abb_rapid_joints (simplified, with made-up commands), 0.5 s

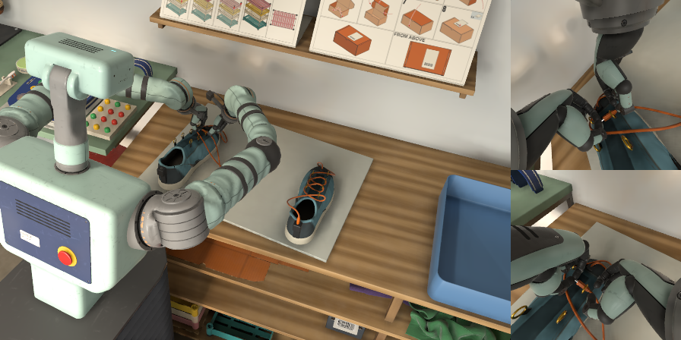R joints 90 32 -73 57 119 -70 65, 627 -7 73, -49 43 -76, 87 14 -48, 6, tips 15 26 91, 15 52 91, 5 37 62. L joints 93 37 -79 82 79 -79 98, 628 32 80, -8 -6 -99, -100 -1 8, 0, tips 15 -33 91, 16 -43 92, 6 -38 53. Torso joints 166. Base. Camera -445 -619 1123, 66 28 -70, 43 -90 5
T_ROB_R: MoveAbsJ [89.8,31.9,-73.3,56.7,118.6,-70.4,65.1], v10, fine, tool0;
T_ROB_R: g_MoveTo 5.7;
T_ROB_R: Set_thumb [14.9,26.1,91.0];
T_ROB_R: Set_index [14.9,52.1,91.4];
T_ROB_R: Set_middle [5.4,36.7,62.1];
T_ROB_L: MoveAbsJ [93.0,36.5,-79.1,82.1,78.7,-79.0,98.2], v10, fine, tool0;
T_ROB_L: g_MoveTo 0.0;
T_ROB_L: Set_thumb [14.9,-32.6,90.9];
T_ROB_L: Set_index [15.8,-43.5,92.3];
T_ROB_L: Set_middle [5.5,-38.1,52.7];
Set_torso [166.4];
Set_base [0.0,0.0,0.0];

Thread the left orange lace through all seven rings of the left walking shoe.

T_ROB_R: MoveAbsJ [88.8,34.4,-72.1,57.0,121.9,-69.2,61.0], v40, fine, tool0;
T_ROB_R: g_MoveTo 5.6;
T_ROB_R: Set_thumb [15.0,26.2,91.0];
T_ROB_R: Set_index [14.9,52.0,91.3];
T_ROB_R: Set_middle [5.4,36.9,61.8];
T_ROB_L: MoveAbsJ [94.4,36.0,-80.1,81.6,80.4,-82.2,98.1], v20, fine, tool0;
T_ROB_L: g_MoveTo 0.4;
T_ROB_L: Set_thumb [15.9,-40.6,86.0];
T_ROB_L: Set_index [17.8,-35.5,87.3];
T_ROB_L: Set_middle [5.5,-38.1,52.6];
Set_base [0.0,-0.1,0.0];
